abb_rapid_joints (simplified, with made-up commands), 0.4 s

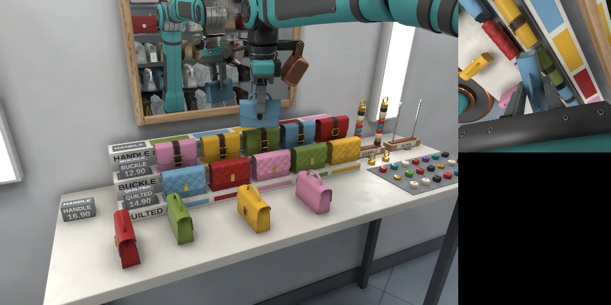R joints 3 7 86 -3 80 112, 756 -42 228, 10 -5 -99, 91 -40 11, 30. Base. Camera 77 345 436, 84 -37 -40, -41 -91 -1
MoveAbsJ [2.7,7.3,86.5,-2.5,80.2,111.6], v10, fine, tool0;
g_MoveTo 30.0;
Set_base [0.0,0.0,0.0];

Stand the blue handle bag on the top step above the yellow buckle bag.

MoveAbsJ [-3.4,13.9,77.6,-0.9,79.6,96.1], v300, fine, tool0;
g_MoveTo 0.0;
Set_base [-0.1,0.0,0.0];
